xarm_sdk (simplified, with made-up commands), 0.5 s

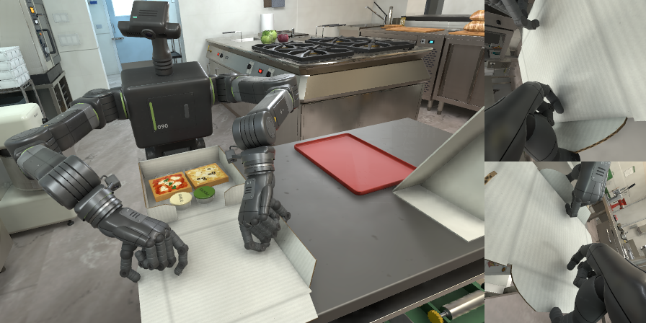R 741 -132 858, 35 1 -94, 32 94 13, 43, tips 15 6 116, 15 84 116, 6 44 74, -10 40 66, -21 39 60. L 743 102 859, 32 46 -83, -49 83 27, 24, tips 16 -18 108, 17 -69 106, 6 -45 63, -10 -43 56, -22 -42 51. Base. Camera 1168 -99 1279, -85 28 -46, 34 94 -6
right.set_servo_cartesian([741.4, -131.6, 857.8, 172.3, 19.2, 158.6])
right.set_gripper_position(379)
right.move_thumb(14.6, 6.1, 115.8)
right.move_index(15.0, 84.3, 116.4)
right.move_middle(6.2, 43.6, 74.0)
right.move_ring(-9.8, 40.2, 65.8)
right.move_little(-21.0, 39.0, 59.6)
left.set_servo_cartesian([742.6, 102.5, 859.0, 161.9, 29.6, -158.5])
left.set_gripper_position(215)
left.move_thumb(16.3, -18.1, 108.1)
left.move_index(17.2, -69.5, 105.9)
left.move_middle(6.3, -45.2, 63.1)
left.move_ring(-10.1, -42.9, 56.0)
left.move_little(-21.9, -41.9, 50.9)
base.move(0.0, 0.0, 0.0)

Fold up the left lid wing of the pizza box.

right.set_servo_cartesian([740.9, -128.1, 858.1, 171.9, 19.1, 158.5])
right.set_gripper_position(262)
right.move_thumb(17.2, 13.2, 114.4)
right.move_index(15.4, 83.5, 116.4)
right.move_middle(6.2, 43.6, 74.6)
right.move_ring(-9.9, 40.2, 66.2)
right.move_little(-21.4, 39.1, 60.0)
left.set_servo_cartesian([743.0, 81.2, 867.5, 177.5, 23.0, -146.0])
left.set_gripper_position(231)
left.move_thumb(15.2, -17.0, 106.2)
left.move_index(16.7, -76.2, 107.0)
left.move_middle(6.3, -42.3, 73.1)
left.move_ring(-10.1, -40.2, 65.9)
left.move_little(-20.4, -39.0, 59.6)
base.move(-0.1, 0.0, 0.0)
